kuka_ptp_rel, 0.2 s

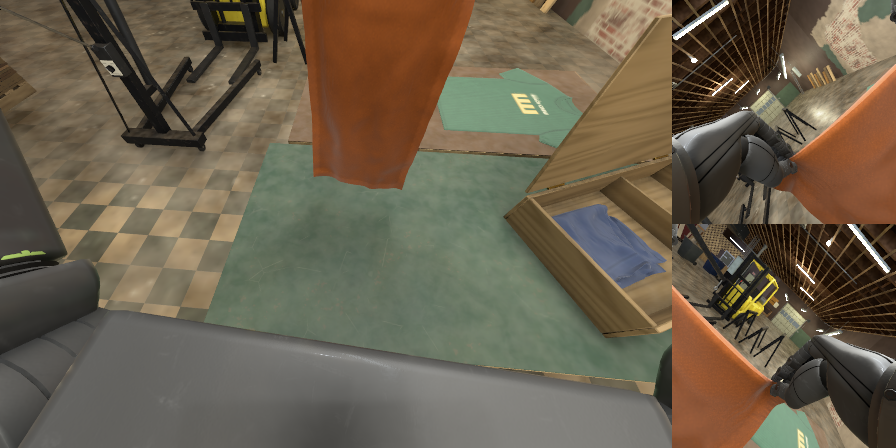R joints 127 36 -99 86 71 -55 52, 648 -122 579, 49 9 -87, 85 15 50, 0, tips 13 29 104, 18 41 105, 3 39 106, -10 38 102, -23 39 92. L joints 131 34 -105 86 74 -52 54, 648 112 579, 49 -9 -87, -85 15 -50, 0, tips 12 -28 103, 18 -39 104, 3 -38 105, -10 -38 102, -23 -68 92. Torso joints 762. Base. Head 8 58. Camera 122 9 638, 52 7 -85, 14 -99 0

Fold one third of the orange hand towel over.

R: PTP_REL {A1 -2.40, A2 -2.46, A3 0.11, A4 -5.65, A5 0.31, A6 2.32, A7 -2.82}
L: PTP_REL {A1 -2.77, A2 -2.32, A3 0.36, A4 -5.62, A5 0.37, A6 2.09, A7 -2.94}
